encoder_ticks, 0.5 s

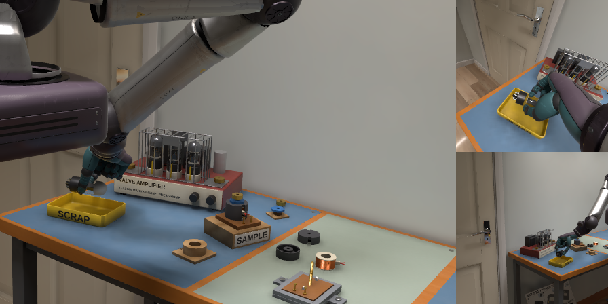R joints 28 86 41 124 -13 -40 -37, 373 242 66, -8 43 -90, 88 45 13, 13, tips 17 26 125, 15 63 125, 7 45 63, -10 43 56, -22 42 51. Torso joints 875. Camera -397 -735 473, 75 61 -26, 64 -76 7
2362,3031,2514,3462,1895,1589,1622,13,17,26,125,15,63,125,7,45,63,-10,43,56,-22,42,51,875

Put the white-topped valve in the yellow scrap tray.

2361,3045,2502,3443,1872,1605,1618,0,18,44,119,18,45,119,7,45,63,-11,42,56,-21,42,52,875
